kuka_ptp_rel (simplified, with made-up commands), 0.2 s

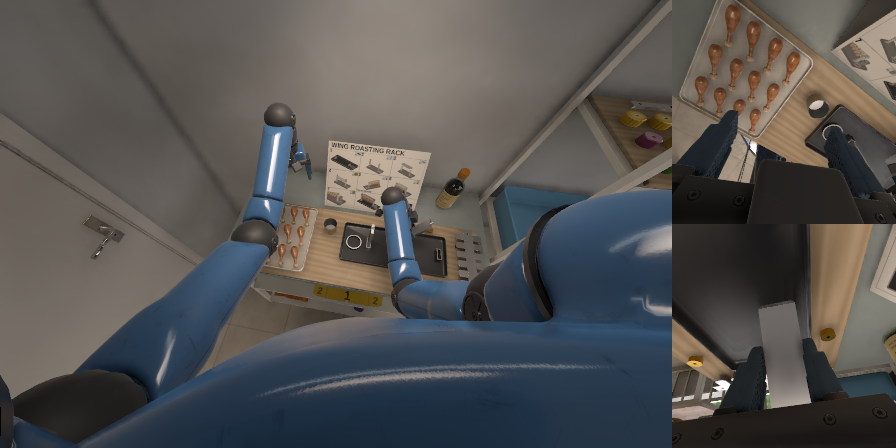R joints 13 9 88 -31 -102 97, 434 -409 116, -21 -47 -86, 91 -41 0, 39. L joints -21 48 66 0 -114 21, 638 -3 316, 0 0 -100, 0 -100 0, 94. Torso joints 845. Base. Head -14 60. Camera 95 -16 904, 48 -12 -87, -24 -97 0

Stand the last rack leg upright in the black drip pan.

R: PTP_REL {A1 2.47, A2 -3.86, A3 -0.26, A4 -12.29, A5 3.32, A6 -1.43}
R: GRIP(0.0)
